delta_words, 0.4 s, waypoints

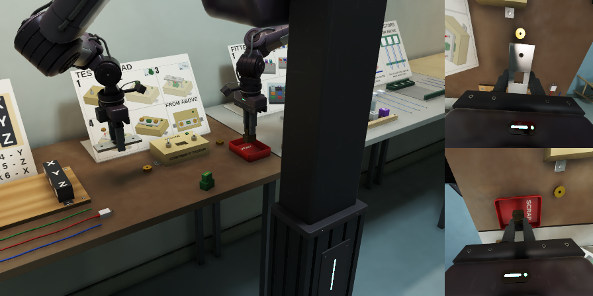R 82 519 1191, 0 100 0, -55 0 84, 16. L -299 485 1026, 0 100 0, 55 0 -84, 41. Base. Camera 602, -1 44 90, 100 1 0

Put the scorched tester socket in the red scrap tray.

R left 2 down 34 near 1 tipaway 0 close 8 L right 0 close 10 B500500500
